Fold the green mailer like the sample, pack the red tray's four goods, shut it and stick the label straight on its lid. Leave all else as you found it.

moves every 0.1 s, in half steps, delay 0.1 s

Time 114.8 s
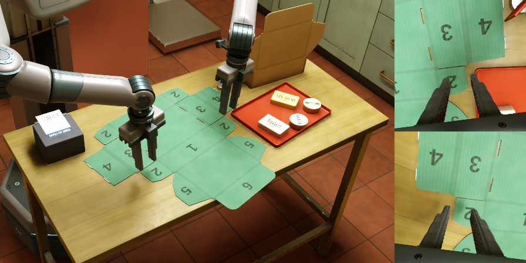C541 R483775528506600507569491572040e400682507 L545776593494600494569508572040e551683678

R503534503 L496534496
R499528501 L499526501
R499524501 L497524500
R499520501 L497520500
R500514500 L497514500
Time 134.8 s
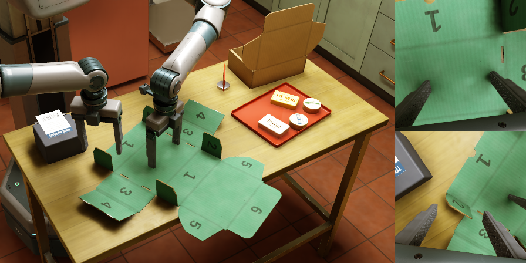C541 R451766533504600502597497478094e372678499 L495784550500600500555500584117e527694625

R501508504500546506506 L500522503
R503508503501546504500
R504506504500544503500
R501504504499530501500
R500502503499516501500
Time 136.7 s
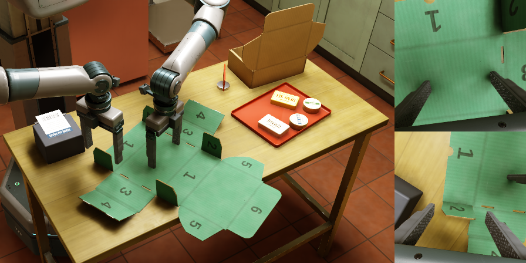C541 R452773533501600501584500445100e376685501 L495784550500600500555500584117e527694625

R527500482497500497500
R527474485499500496500
R531460481496500493500
R536458479496500493500
R539460477496500493500e514474497
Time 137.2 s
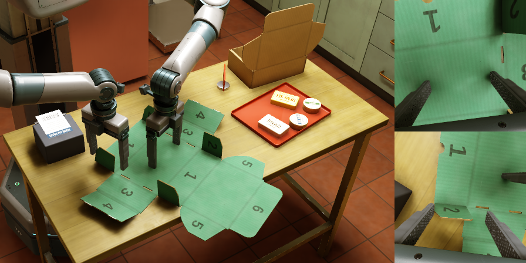C541 R457772530503600500584498446101e378683501 L495784549500600500554500584117e527694625

R543464475496500493500
R547470471494500491500
R550476471494500491500
R553484468493500490500
R554494467493502490500
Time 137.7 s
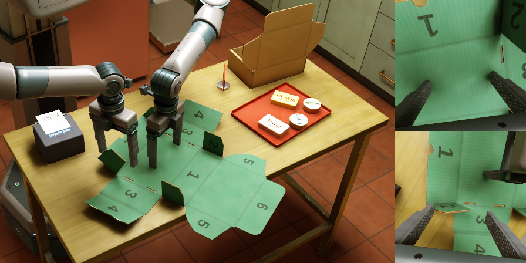C541 R465764525506600498584494446102e382679501 L495784549501600500554500584117e527694625

R553506465493502490500
R553516465493500490500
R549528467492500489500
R543536470
R526536481
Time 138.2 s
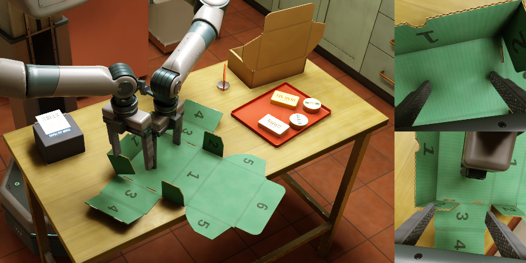C541 R476763518510599496584489446100e389679502 L495784549501600499554500584117e527694625

R510528490494500494509
R502498493497500497500
R503474492499500501511
R530472476501500504500
R559484463503500506507
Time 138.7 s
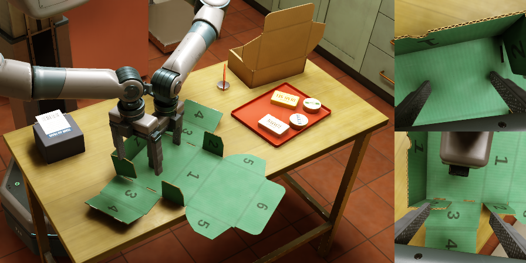C541 R479762515509599496583490446118e392678503 L495784549501600500554500584117e527694625

R574514456506500509500
R576536454507500510503
R559554466506500509500
R537564478503500506500
R514568492
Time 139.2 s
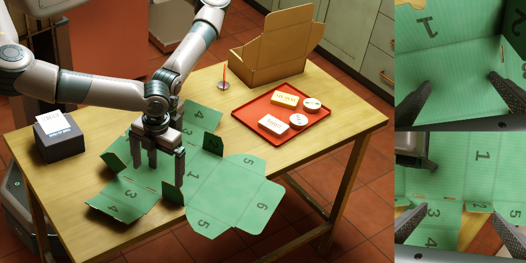C541 R494767506502600501584499446128e410683511 L495784549501600500554500584117e527694625

R499562501
R483538511500500500500
R470516521
R464490524504498507500 L497522506
R464474524504498510500
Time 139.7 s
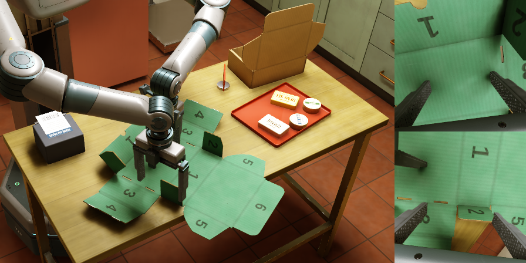C541 R493775507503600500584497446128e407686511 L495784550500600500555500584117e527694625

R469462522506500509500
R464462524506500509500
R460466525506500509500
R457468528506500509500e486478488
R457474530506500509500
